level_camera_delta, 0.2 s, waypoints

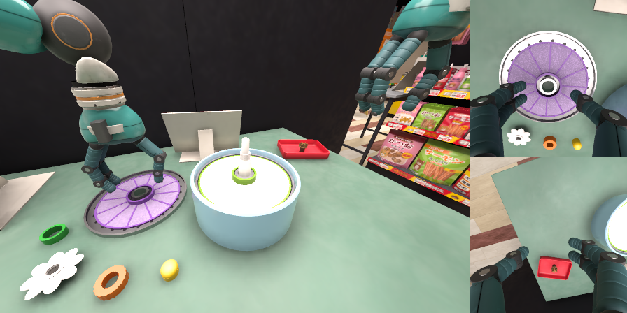R 268 54 276, 0 100 1, -98 0 -19, 62, tips 0 -40 146, 12 39 147, -12 39 147. L -204 201 255, 0 100 0, 98 0 19, 69, tips 0 43 146, 12 -43 147, -12 -42 147. Base. Head -11 30. Camera 250, 0 50 87, 100 0 0

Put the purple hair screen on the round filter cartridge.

R500500500500499501501t500500500i500500500m500501500 L501518499500501500490t500493500i500505500m500505500 B500500500 E501500
